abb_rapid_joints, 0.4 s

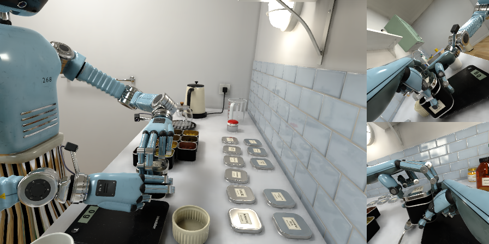R joints 3 51 -24 115 27 -17 77, 498 -134 82, 15 81 -57, 99 -9 14, 78, tips 15 43 129, 25 138 127, 7 137 127, -10 64 58, -22 63 51. L joints 50 33 -47 89 102 -44 -50, 494 -119 128, 4 -33 -94, -10 94 -34, 84, tips 16 -38 128, 26 -138 128, 7 -139 128, -10 -65 57, -22 -62 51. Torso joints 480. Camera 640 -619 415, -11 95 -30, 99 13 3
T_ROB_R: MoveAbsJ [3.0,50.7,-23.9,115.3,26.8,-17.0,76.7], vmax, fine, tool0;
T_ROB_R: g_MoveTo 77.6;
T_ROB_R: Set_thumb [15.5,43.3,129.0];
T_ROB_R: Set_index [25.2,138.3,127.3];
T_ROB_R: Set_middle [6.6,136.6,127.3];
T_ROB_R: Set_ring [-9.5,64.1,57.9];
T_ROB_R: Set_little [-22.0,62.9,50.9];
T_ROB_L: MoveAbsJ [50.0,32.8,-46.7,88.5,102.1,-43.6,-50.0], vmax, fine, tool0;
T_ROB_L: g_MoveTo 83.9;
T_ROB_L: Set_thumb [15.8,-38.0,128.1];
T_ROB_L: Set_index [26.0,-138.3,127.8];
T_ROB_L: Set_middle [7.1,-138.5,127.6];
T_ROB_L: Set_ring [-10.0,-64.7,57.5];
T_ROB_L: Set_little [-21.9,-62.1,51.0];
Set_torso [479.7];

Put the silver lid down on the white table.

T_ROB_R: MoveAbsJ [3.0,50.5,-24.0,115.1,26.7,-16.9,76.6], vmax, fine, tool0;
T_ROB_R: g_MoveTo 62.7;
T_ROB_R: Set_thumb [16.0,61.5,129.2];
T_ROB_R: Set_index [24.2,121.2,128.3];
T_ROB_R: Set_middle [6.7,119.8,126.2];
T_ROB_R: Set_ring [-10.0,63.8,58.4];
T_ROB_R: Set_little [-21.4,62.9,50.6];
T_ROB_L: MoveAbsJ [53.3,36.3,-48.3,91.1,102.1,-44.8,-45.2], vmax, fine, tool0;
T_ROB_L: g_MoveTo 68.9;
T_ROB_L: Set_thumb [16.2,-55.8,129.6];
T_ROB_L: Set_index [24.0,-122.3,128.8];
T_ROB_L: Set_middle [7.1,-122.3,126.1];
T_ROB_L: Set_ring [-10.3,-65.0,57.2];
T_ROB_L: Set_little [-21.2,-62.1,50.9];
Set_torso [481.0];
